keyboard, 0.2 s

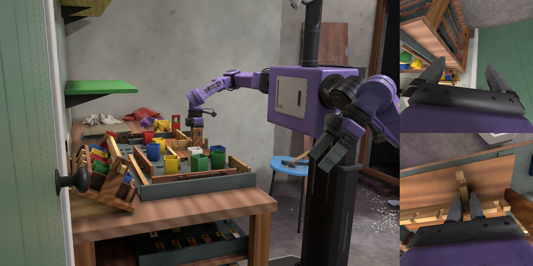R -18 405 1566, -1 100 0, 34 1 -94, 20. L 310 260 837, -57 82 5, -8 0 -100, 94. Base. Camera 470, 0 23 97, 100 -1 0

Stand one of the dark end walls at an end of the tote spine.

R> r14 z6
